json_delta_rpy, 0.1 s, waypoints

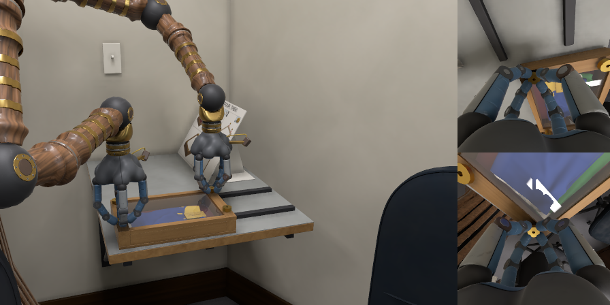R 303 -159 73, 0 0 -100, -6 -100 0, 20, tips 0 -19 178, 19 0 178, 0 20 178, -20 0 178. L 603 -22 73, 0 0 -100, 51 -86 0, 20, tips 0 20 178, 19 0 179, -1 -19 178, -20 1 178. Base. Camera 154 -1293 587, 35 89 -29, 93 -37 1

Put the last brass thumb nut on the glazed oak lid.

{"right": {"position": {"x": -0.3, "y": 0.2, "z": 1.6}, "rotation": {"roll": 0.0, "pitch": 0.0, "yaw": 0.7}, "grip": 0.03, "thumb": {"thumb_x": 0.0, "thumb_y": 2.0, "thumb_z": -1.5}, "index": {"index_x": -3.5, "index_y": 0.0, "index_z": -2.0}, "middle": {"middle_x": -0.5, "middle_y": -3.5, "middle_z": -2.0}, "ring": {"ring_x": 4.0, "ring_y": -0.5, "ring_z": -2.0}}, "left": {"position": {"x": 0.0, "y": 0.1, "z": 2.2}, "grip": 0.03, "thumb": {"thumb_x": 0.0, "thumb_y": -2.0, "thumb_z": -1.5}, "index": {"index_x": -3.5, "index_y": 0.0, "index_z": -2.0}, "middle": {"middle_x": 0.0, "middle_y": 3.5, "middle_z": -2.0}, "ring": {"ring_x": 3.5, "ring_y": 0.0, "ring_z": -2.0}}}
